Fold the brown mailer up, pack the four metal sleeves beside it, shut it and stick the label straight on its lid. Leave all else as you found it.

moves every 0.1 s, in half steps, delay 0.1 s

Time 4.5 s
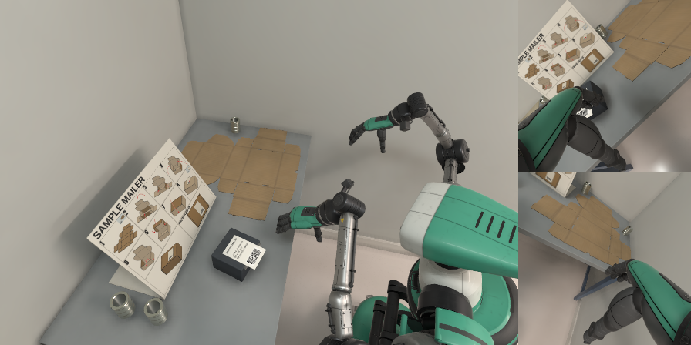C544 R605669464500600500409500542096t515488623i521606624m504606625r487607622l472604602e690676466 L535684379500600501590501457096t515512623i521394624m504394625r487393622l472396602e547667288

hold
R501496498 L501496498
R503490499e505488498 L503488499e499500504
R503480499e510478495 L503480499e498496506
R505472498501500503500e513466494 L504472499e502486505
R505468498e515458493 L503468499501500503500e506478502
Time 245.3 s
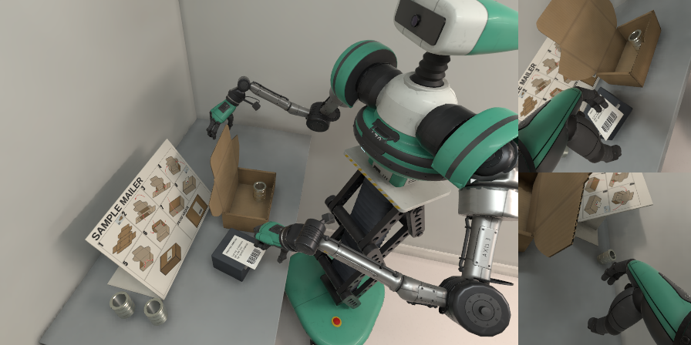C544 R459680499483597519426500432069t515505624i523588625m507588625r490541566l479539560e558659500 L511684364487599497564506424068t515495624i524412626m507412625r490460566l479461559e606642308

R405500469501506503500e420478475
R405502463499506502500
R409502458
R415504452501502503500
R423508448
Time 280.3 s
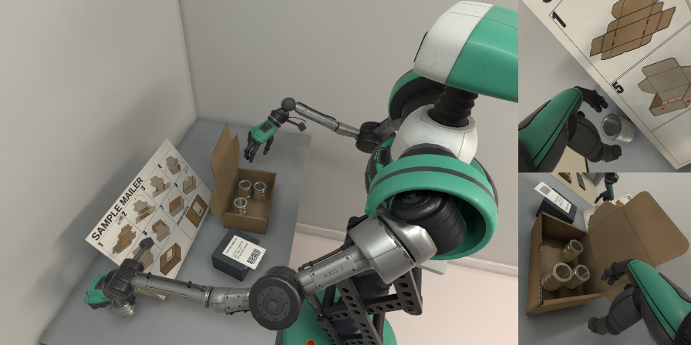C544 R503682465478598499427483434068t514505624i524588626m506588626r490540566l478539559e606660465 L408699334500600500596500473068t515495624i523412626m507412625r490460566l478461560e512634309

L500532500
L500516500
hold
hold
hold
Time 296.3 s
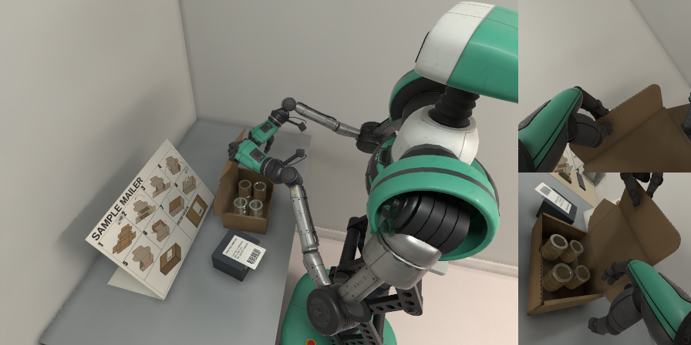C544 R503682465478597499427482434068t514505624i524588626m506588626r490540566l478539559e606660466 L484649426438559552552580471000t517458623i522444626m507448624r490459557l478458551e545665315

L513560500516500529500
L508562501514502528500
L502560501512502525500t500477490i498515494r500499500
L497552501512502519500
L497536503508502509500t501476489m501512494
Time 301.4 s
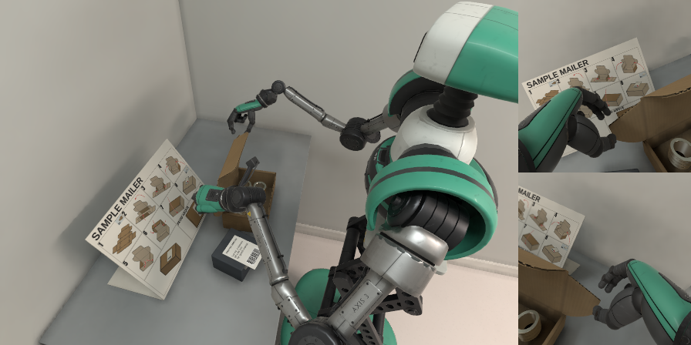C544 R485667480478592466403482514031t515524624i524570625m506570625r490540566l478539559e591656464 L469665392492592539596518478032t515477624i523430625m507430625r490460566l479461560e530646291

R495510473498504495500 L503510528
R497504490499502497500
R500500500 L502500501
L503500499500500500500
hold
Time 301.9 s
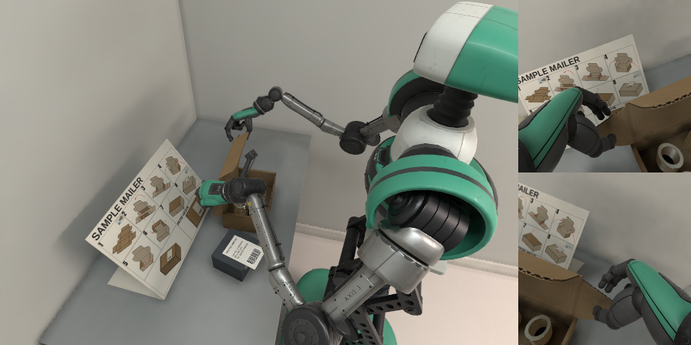C544 R483670474480592466403486518031t515524624i524570625m506570625r490540566l478539559e590658462 L469668398494592539597514482032t515477624i523430625m507430625r490460566l479461560e529650298

hold
Rt500504500i500496500m500496500 Lt500496500i500505500m500505500
hold
Ri500496500m500495500 Li500505500m500505500
Rt500503500i500496500m500495500 Lt500497500i500505500m500505500
Ri500496500m500496500 Lt500497500i500505500m500505500
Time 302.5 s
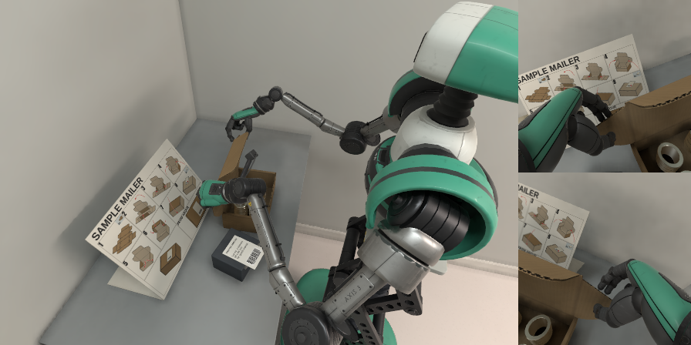C544 R483669474480592465403486518023t515528624i524566625m506566625r490540566l478539559e590658462 L469668398494592539597514482024t515473624i523435625m507435625r490460566l479461560e529650298

Rt500503500i500496500m500495500 Li500505500m500505500
Rt500503500i500496500m500495500 Lt500497500i500505500m500505500
Rt500503500i500496500m500495500 Lt500497500i500505500m500505500
Rt500503500i500496500m500495500 Lt500497500i500505500m500505500
Rt500503500i500496500m500495500 Lt500496500i500505500m500505500
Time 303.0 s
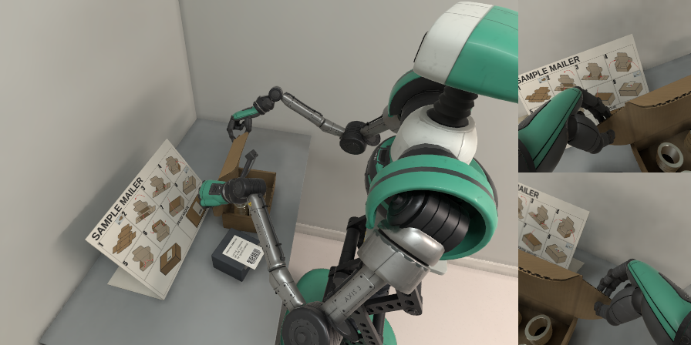C544 R483669474480592466403486518013t515532624i524560625m506558625r490540566l478539559e590658462 L469668398494592539597514482012t515469624i523442626m507442625r490460566l479461560e529650298

Rt500503500i500496500m500495500 Li500506500m500505500
Rt499503500i500495500m500495500 Lt500496501m500504500
Rt499504500i500495500 Lt500496500i500501499
Rt499500500i500498500m500499500 Lt500495500
Rt501512496i499496498m499495497r500500499 Lt501492497i499506498m499504498
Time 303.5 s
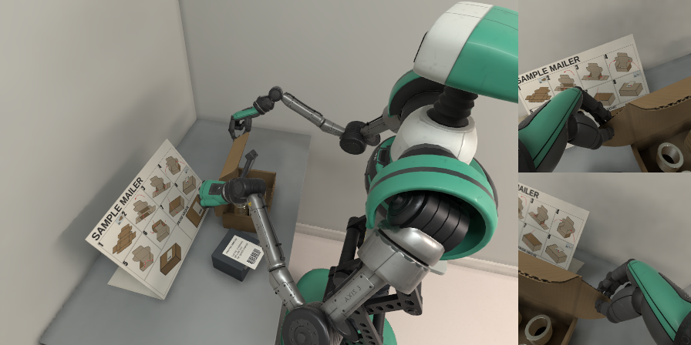C544 R483669474480592465403486518002t515535624i524553625m506551626r490540566l478539559e590658462 L469668398494592539597514482001t515464625i524447626m507449626r490460566l479461560e529650298

Rt504528487i497488494m499487492r500500497l501500498 Lt503476490i496515495m498512493r500500498l500499498
Rt506541476i495481489m498480486 Lt505462478i493523489m498520487r500500497l501500497
Rr500500497l501500497 Lt506458474i493525486m499521485l501499497
R502498501500508500500i495481489m500479486r500500497 L500498500500492500500m501520486r500500497l501499497
R504498499500524500500i495481490r500500497l500500498 L504498501498478499500i492524487r500500497
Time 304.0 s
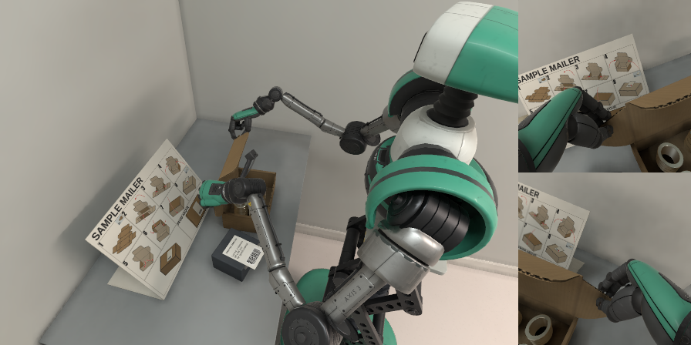C544 R483670474481592465403486518000t515539623i523551624m505550624r490540563l479540557e590658462 L469668398494592539597514482000t516461624i524449626m505451625r490460564l479461557e529650298

R507498498500534500500r500500497l500500498e514520471 L510498501500466500500i493524487l500500498
R508498496499536502500r500500497l500501498 L513498500501462503500t505460475r500500497l500500498
R510498495497536501500 L513498500504462501500
R512498496495538502500r500501497l500501498 L513498500504462501500r500499497l500499498e507518534
R513498494495538502500e524516481 L516498503506464502500
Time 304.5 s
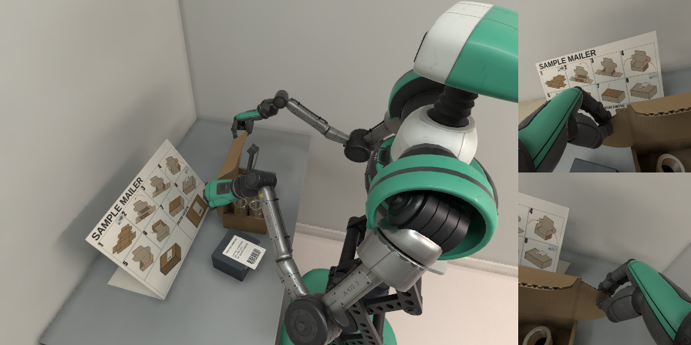C544 R485670473471591471411486544000t515539623i523550624m506551625r490540559l479540554e594662455 L471668398483591537599514510000t515461623i524449626m506449625r490460559l479460554e531655305

R517498489494538504500e530512493 L520498505508464503500
R520498486492534506500i496483490m497477484r500501499l500501498e532512494 L525498508508464503500m497523485r500499498l500499498
R521500482492532506500e527512484 L528496510509468503500
R520500477490528505500e522512480 L531498515512472502500
R520500473487524506500r499502499e522508486 L530498519513476500500
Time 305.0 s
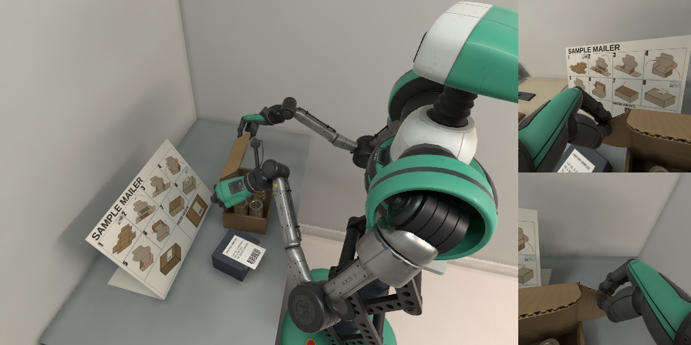C544 R489669472459589478432486572000t513540622i522550624m506552625r490541557l478542551e601666451 L475668398470589535590514542000t514460623i523450625m507448626r490458556l478458551e535660315

R517500468486518504500e520508486 L530498523513480500500
R516500465486514504500t508537478i496480489e515506486 L529498527513484500500
R512502464488512504500e516504495 L528500529513488500500t506461476i492527485m498520486r499499500
R511504462490508503500m498480487e515504499 L526502530508492501500
R513504462494504500500e513504494 L526504528506498500500t504460476m498518488
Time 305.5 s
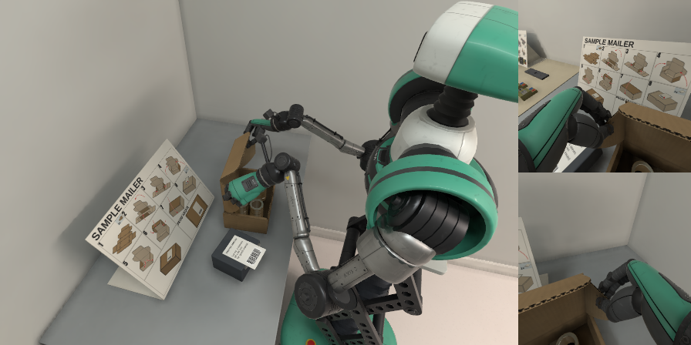C544 R494670465451584478448491585000t518539623i523554625m506548623r490543556l478542551e608668448 L482668403462584538579508560000t518461624i524446627m506452624r490458556l478458551e540663324

R514508467t501539476i495476487m498484489 L528506524
R512508472m499487490 L523506519t500459475i492528485m499514490
R506508477 Lt498459475m499511493
hold
R498506482t497538477i496474487m499486491 Lt496459475m499510493
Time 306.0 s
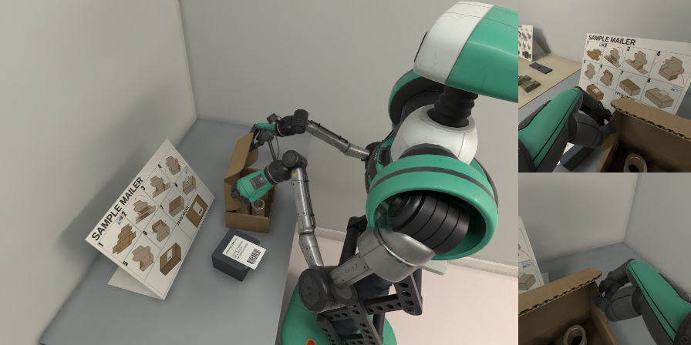C544 R496670462449584480451491587000t521539623i522556626m505546623r490543556l478542551e610669446 L486669405461584538578508562000t522462624i524445627m505456622r490457556l478458551e541664326

hold
Ri495473485m499486491 L506504513503506499500
R506510483496492501500t496538477i495472485 L514506513504506501500
R519516481496490507500i496474487m499487491 L529512514505506504500t494459475m499510494
R531522479498490512500 L540518514504506508500t501458474i492529486m498515490
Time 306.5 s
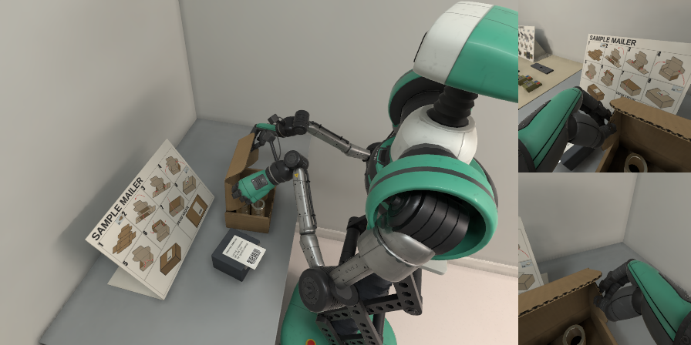C544 R498671462448583480451490587000t521539623i523557626m506546623r490543556l478542551e611669446 L487669405459583538577510563000t522461624i524444627m506455622r490457556l478458551e541664326

R534528480498490512500t501539476m498484489 L544520513504506512500
R532530481497490514500 L543524510506506513500
R530536481497492514500 L539528509506506515500
R525540481499494516500 L535532508505508516500
R525542483500494517500 L532536507505508516500t498460475i492530485m498515489
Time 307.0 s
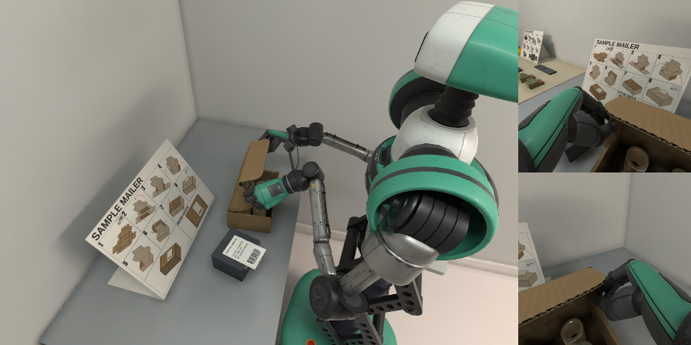C544 R507676460434573482452478585000t522540623i522557626m506547623r490543556l478542551e632669440 L497675405445574539574521565000t524460623i525443628m506455623r490457556l478458551e548667320

R523546482500492517500 L530538506505508516500e509500474
R520548486499494516500 L528540505504508518500
R515548486499494516500e536492474 L524542504504508518500
R513550487499494516500e529492478 L520544503505508516500
R508550488500494517500t498537477m498483488 L518544504503508516500
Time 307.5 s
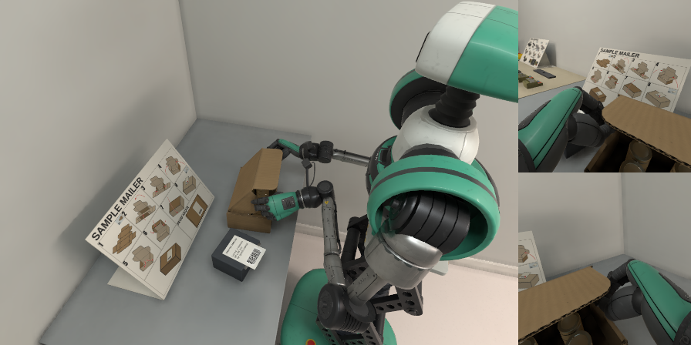C544 R512683459423562484456468584000t523540623i522557626m506547623r490543556l478542551e642667432 L502682403433561542569532565000t524460623i525443627m506455623r490457556l478458551e550667316

R506550489500494517500 L515544505503506516500
R503552491500494517500 L511546504505506516500
R501552492500494517500 L508548503505506516500
R499544491500494513500 L505538504502506511500
Rt496536478 L503522503t496461476
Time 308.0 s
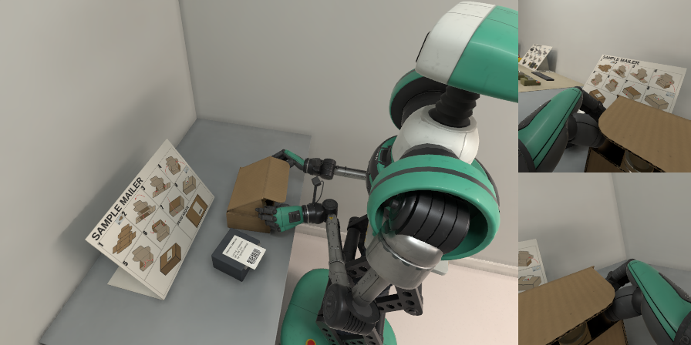C544 R515693459413546484463458583000t524541622i522557626m506546623r490543556l478542551e642666417 L506692403423546544562542566000t524460623i524443627m506455623r490457556l478458551e554668316

L499510504
hold
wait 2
Rt496520491i498486495m499492495 L499504502t496478491i496516494m499508495
R496508494t500501500i500499500m500499500 Lt501500500i500501500m500501500
R499504496t500499500i500501500m500501500 L504500499t500501500i500499500m500499500
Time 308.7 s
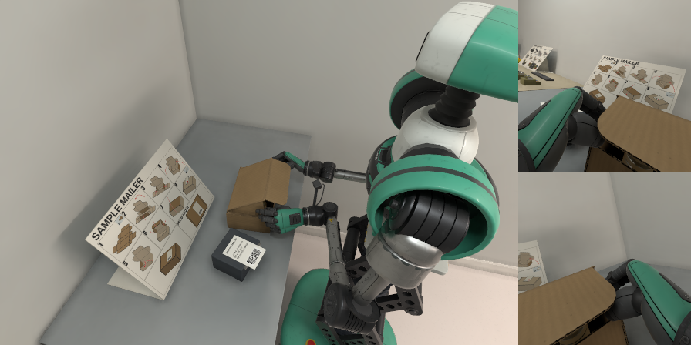C544 R516694459412544484463457582000t524541622i522557626m506546623r490543556l478542551e641666415 L506693403422545544562543566000t524460623i524443627m506455623r490457556l478458551e554668316

R503500497t498499500i500502500m499502500 L508496496t500501500i500498500m500498500
R513494500t498498500i500502500m500503500 L513490492t499501499i500496500m500497500
R522488503t498497500i500502500m500503500 L520484486t499501499i500496499m500496500
R525486513t496490501i500507499m500514501r500499504l500499503 L524482472t494508500i499494497m500487501r500501502l500501503
R525486526t494485501i501512498m500521501 L521484458t490515500i500487497m500481502r500502506e521496457
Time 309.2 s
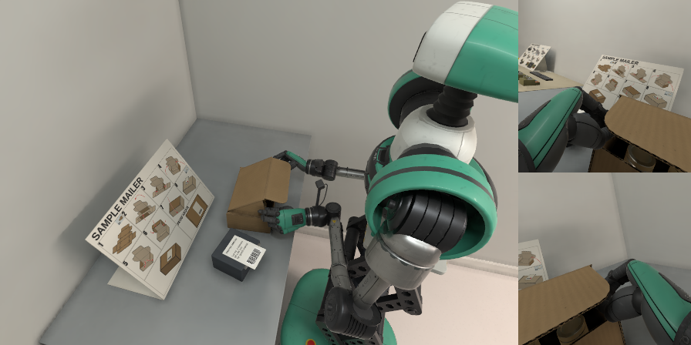C544 R518693459413546482461458582003t524538623i522561627m506549623r490543556l478542551e645665418 L508691401424546545564542564003t526465624i524441628m506452623r490457556l478458551e555668313

R526488547t492480501i501515499m500523502r500498507l501498506 L511486443t490520500i500484499m500478502r500501505l501502506e519490443
R526490560t493478500i501516500m500521501l500499503 L502488437t495519500i500483500m500480501l500501504
R515486548501500498500t497482500i501514500m500517501r500501503l501498503 L492488451498504499500t498511500i500489500m500486500r500500502l500500503
R504482525502496494500t499491500r500500502l501499503 L484486467495508496500t500503500i500495500m500492500r500500502l500500502
R493480514506490489500t500498500r500500502 L477484473491512490500
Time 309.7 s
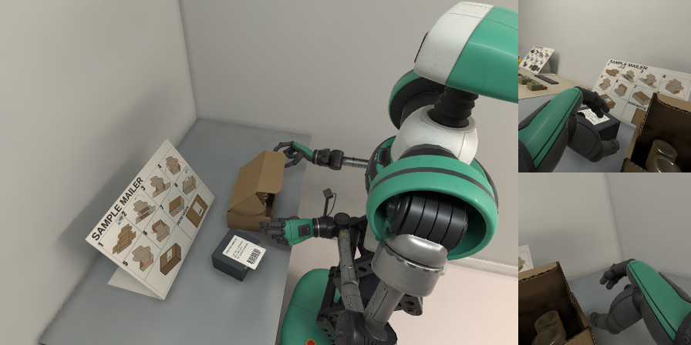C544 R524689470414547482460458581060t515508624i524583625m506582625r490541563l478539557e653662432 L510687387426548547566542562052t515488624i523420625m506422625r490459562l478460557e556663296

R487476513509486486500i500501500 L474484476487518487500r500500502
R483472513510480482500r500499501l500500501 L473484480484524484500t500499500r500500502l501500501
R480470514513476479500r500499501 L474482485481526483500
R480470514514476477500 L475482487481528483500r500501501l501500501
R481472512514476477500 L474486489481528483500r500501501
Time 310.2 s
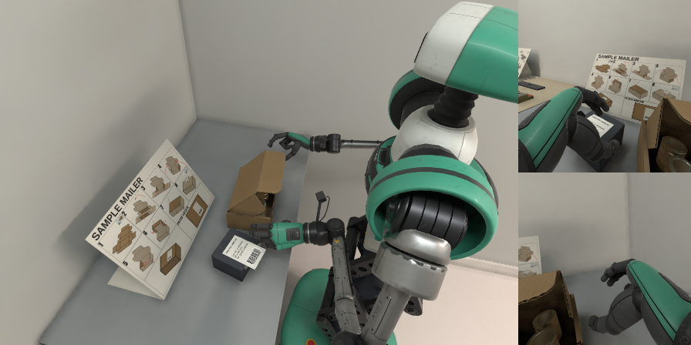C544 R521683473424559474443458571062t515508624i524585625m506585625r490540566l479539559e654654458 L505683382441562552580540544052t516487624i523420625m506420625r490459565l479460559e549654285

R482472511514474477500 L475486492482528483500
R482470511516474478500 L475486493482528483500
R482468511515472480500 L474488495482530485500e461436472
R484468509515472482500 L475490498481530487500
R488470511517474482500 L477490500483528488500
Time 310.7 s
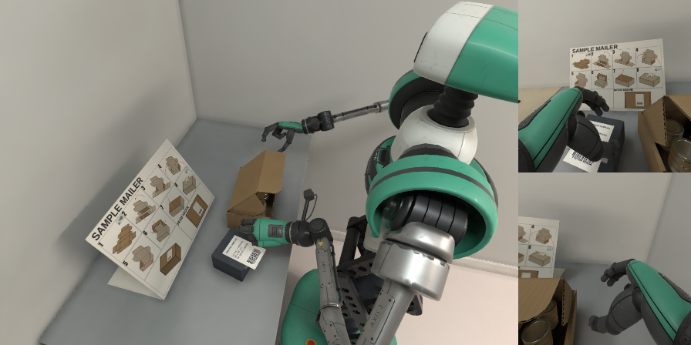C544 R516676474445577467421464549062t515508624i524585625m506585625r490540566l479539559e643627490 L499680381465578552593533514052t516487624i523420625m506420625r490460566l479460559e539638275

R493470508515474486500 L477492500483528488500
R495464502514474490500 L478494503484530492500
R494460494515472493500 L477496507485530495500
R491458478516468495500 L473498510486530497500
R488458468518468498500 L470498513487532500500
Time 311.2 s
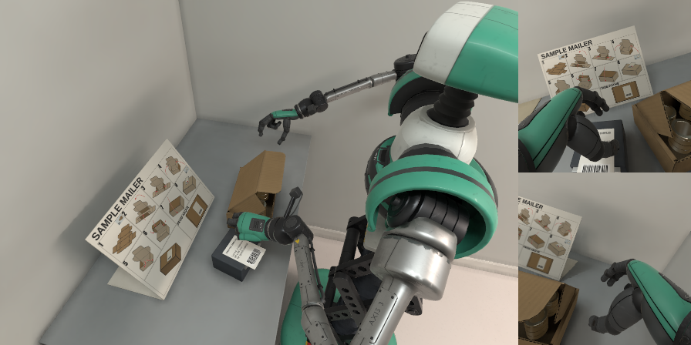C544 R514668476463587468408469523062t515508624i524585625m506585625r490540566l479539559e635609498 L494679382485588545596525483052t516487624i523420625m506420625r490460566l479460559e533627272

R486458459518468498500 L469500517489534502500
R485456452520468498500 L466502518489534502500
R484460448518470498500 L466504520490536505500
R483464445516472497500 L465504522490536505500
R483472445511480498500 L467506522490536505500
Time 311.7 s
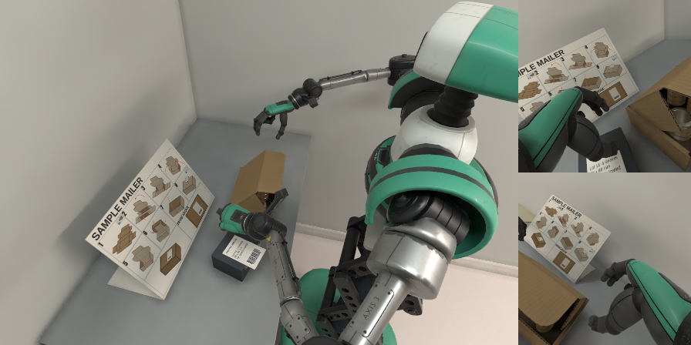C544 R511657465473593474405470491062t515508624i524585625m506585625r490540566l479539559e628611499 L486680386496593538585523452052t516487624i523420625m506420625r490460566l479460559e528624274

R485484451508490494500 L466506524491536508500
R488496456507498492500 L466506524491534508500
R492500457506504489500 L466506524491534508500
R492500457507512486500 L468506525491536508500e462482536
R492500457510518482500 L470506526489536509500e461482540
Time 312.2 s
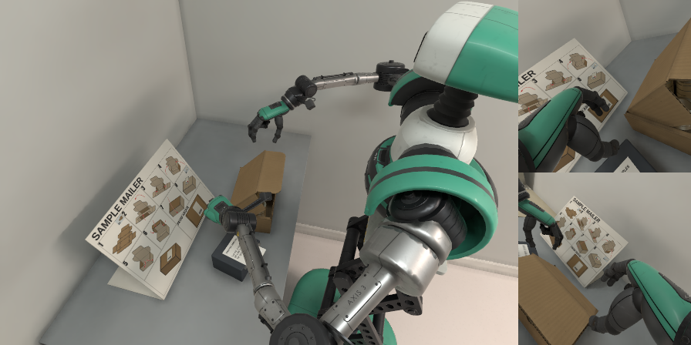C544 R508653452482596480404478481062t515508624i524585625m506585625r490540566l479539559e618617499 L477682392501596529563522426052t516487624i523420625m506420625r490460566l479460559e520623282

R492502461513520481500 L474506531489534509500e464488545
R493506464511522480500 L481508538489534509500
R495504466511526480500 L485508550490536509500
R497506472511526480500 L491510563490536509500
R496506473510526482500 L497512571490534509500
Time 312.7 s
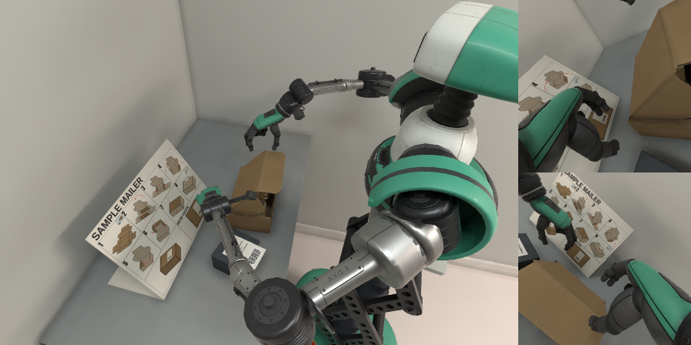C544 R506655442498600492400498501062t515508624i524585625m506585625r490540566l479539559e598623494 L470685404501598518530517406052t516487624i523420625m506420625r490460566l479460559e509622300

R498508476508528482500 L501512578490534509500
R499508478508528484500 L503514584490534509500
R498510480508526484500 L505514584490534509500
R499506485506518487500 L505508561493524508500
hold
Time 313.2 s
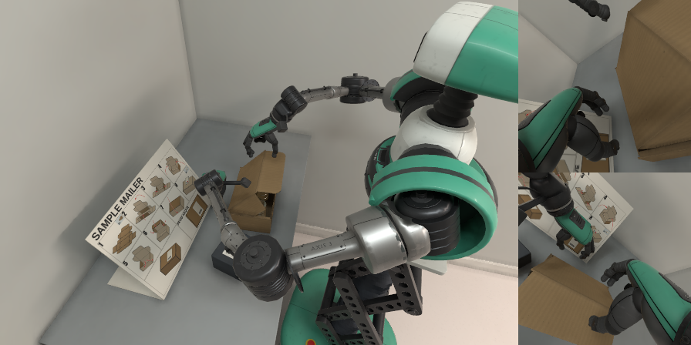C544 R506657437512599497404512524062t515508624i524585625m506585625r490540566l479539559e586625489 L471688423498599510501510401052t516487624i523420625m506420625r490460566l479460559e505625320

hold
R501500498500500500500
R501500498 L501500498
hold
R500504500 L502508505
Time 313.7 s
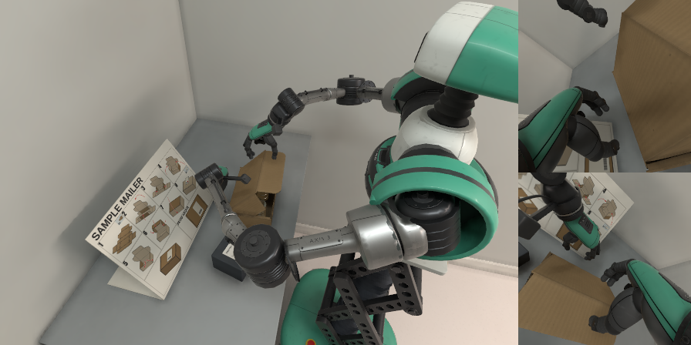C544 R506658436514599498405514528062t515508624i524585625m506585625r490540566l479539559e584625487 L471688426497600509497509400052t516487624i523420625m506420625r490460566l479460559e505626324

R504512495501500503500 L512526519
R506520489501498504500 L520540528500498500500e505512527
R506524487500498506500 L519540524
R506524489500498506500 L517532512
R506526487501500504500 L516524503
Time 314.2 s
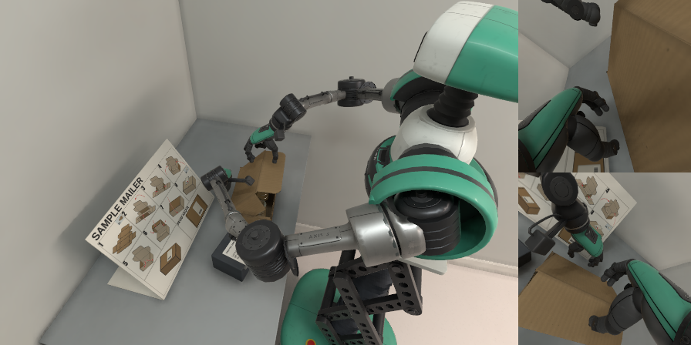C544 R507661434511599498404512527062t515508624i524585625m506585625r490540566l479539559e585627487 L474695430497600509498509400052t516487624i523420625m506420625r490460566l479460559e506628328

R504522489501500504500 L513516498
R503512492
hold
Lt500500501
hold
R504502501501500503500
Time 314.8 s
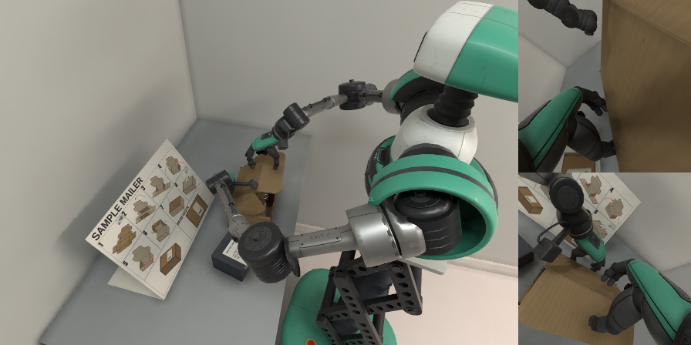C544 R508666432509600498404509527062t515508624i524585625m506585625r490540566l479539559e586629487 L476699430497600509498509400052t515487624i523420625m506420625r490460566l479460559e507630328

R511510499502500511500
R518518498502500518500 Lt501500500
R520522496502500518500
R522524497502500520500
R520524496504500520500
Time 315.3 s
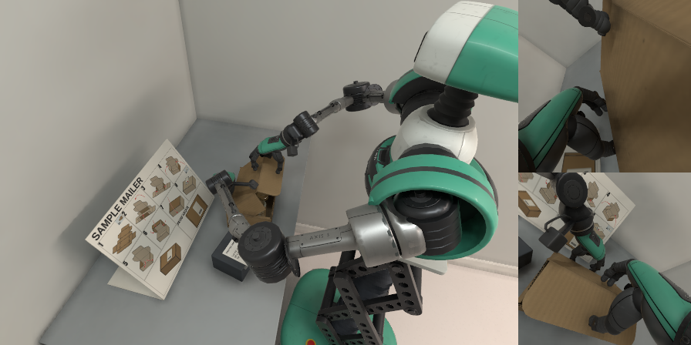C544 R510669432496600501404496527062t515508624i524585625m506585625r490540566l479539559e592631488 L476699430497600509498509400052t514487625i523420625m506420625r490460566l479460559e507630328

R518524496504498520500
R515522494504494520500
R510520495504488518500t500500501 Lt502500499
R507518492506478515500
R501516490508470513500
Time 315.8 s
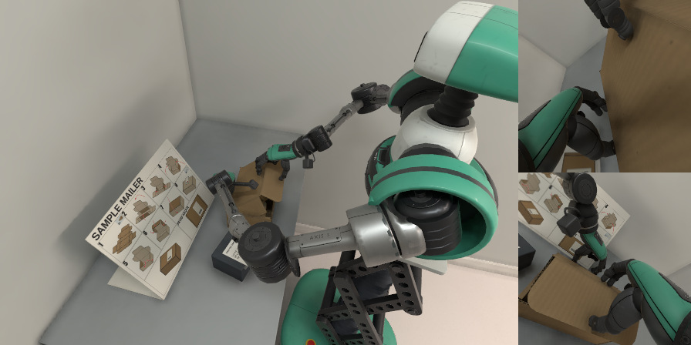C544 R514675430479598503404478520062t515508625i524585625m506585625r490540566l479539559e601633490 L476699430497600509498509400052t515487624i523420625m506420625r490460566l479460559e507630328

R499514489509466511500
R497516490507464511500t500499500
R497518490506464513500t500497500
R496518492505464516500t500504499i500496500m500497499 Lt501500501
R494518494502466520500t500507499i500495500m500496499r500501498l500501498
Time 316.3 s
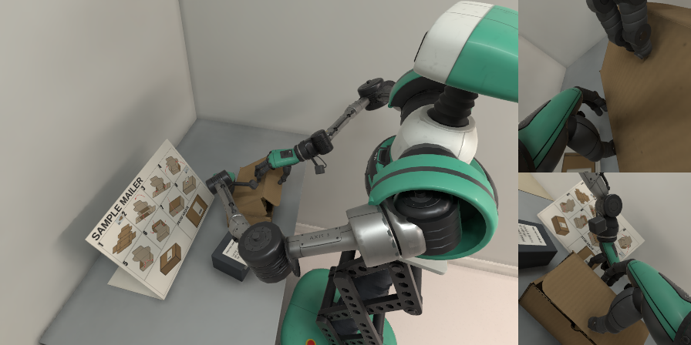C544 R513679428466594502406467487066t515505625i524586625m506585625r490540566l479539559e608631493 L476699430497600509498509400051t515486624i523420625m506420625r490460566l479460559e507630328

R493520496500466519500t500508500r500500497
R491520495498466518500t500508500i500495500m500497500r500500497l501501498
R486518497496466518500t500508500i500495500m500497500r500500497l501500498
R484516497497464514500l500500498
R486514497501468511500r500501497l500500498 Lt502500500
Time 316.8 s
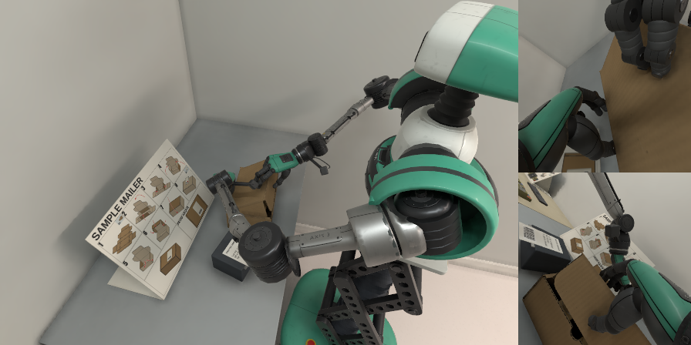C544 R510683426453587489422452460058t516508624i523582625m506580625r490540562l479540556e614629494 L476699430497600509498509400052t515487625i523420625m506420625r490460566l479460559e507630328

R488508498500480506500t499506500i501498500l500501498
Rt498504500m500501500
Rt498503500i501499500
Rt498502500m500502500r500500501l500500501 Lt502499500
R497504497503502499500m500502501r500500502
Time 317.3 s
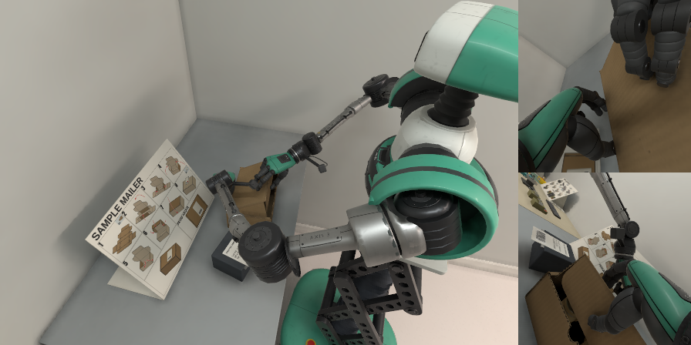C544 R509684426451585483429449451058t517508624i523582625m506580625r490541560l478541554e613628494 L476699430497600509498509400052t515487624i523420625m506420625r490460566l479460559e507630328

R499512496506502494500t498501500i501500501l501499502
R503520497508504488500r500500502l501499502e473484505
R506524496512508483500i500499500r500499502e466480505
R508522496513510479500l500500501
R508510496514510473500r500500501l500500501
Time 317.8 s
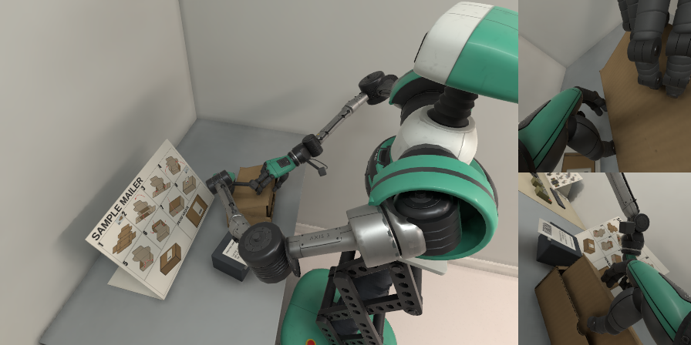C544 R511688425459591490423459451063t517506624i523585625m506582625r490541563l479539557e608626495 L476699430497600509498509400052t515487624i523420625m506420625r490460566l479460559e507630328

R510502497515512469500r500500501
R512500496516510465500 Lt502500500
R513502494515506463500t500499500i500499500m500504500r500500502l500500502
R515506494514502465500t500499500r500500502
R514510496513500468500
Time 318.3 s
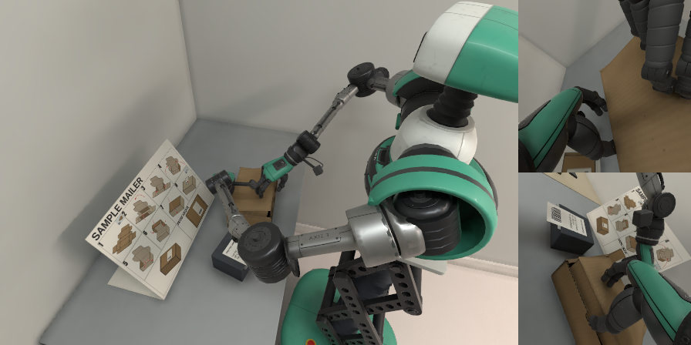C544 R514690424486599504412490455062t515508624i523587625m506584626r490540565l479539559e596618495 L476699430497600509498509400052t516486624i523420625m506420625r490460566l479460559e507630328

R512516496510498472500e456480487
R508514496507500479500i501497501e464486488
R505508498504500489500
hold
R502502501
